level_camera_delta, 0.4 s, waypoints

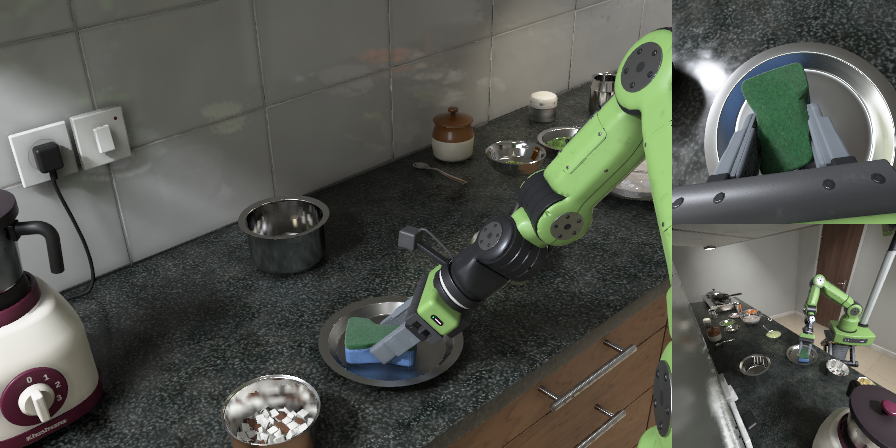R 30 621 793, -67 72 20, 28 0 96, 47. Camera 1508, -3 48 88, 100 7 0

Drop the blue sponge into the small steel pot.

R511501507499500500498
